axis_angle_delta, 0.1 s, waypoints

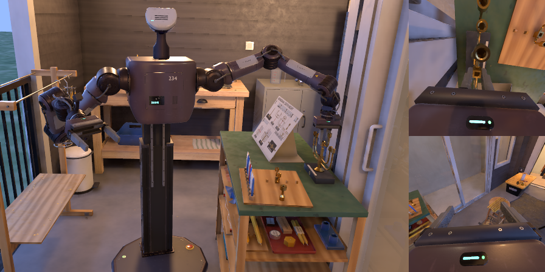R 492 -266 325, 77 54 -34, 58 -81 3, 110. L 253 733 175, 0 0 -100, -25 -97 0, 19. Base. Camera 1600 -259 725, -90 27 -33, 28 96 4

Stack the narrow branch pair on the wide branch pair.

right position: 0.1 0.0 0.0
left position: 0.1 0.1 -2.7; rotation: 0.65 -0.76 0.00 0.4; gripper: 0.0
base: 0.0 0.0 0.0
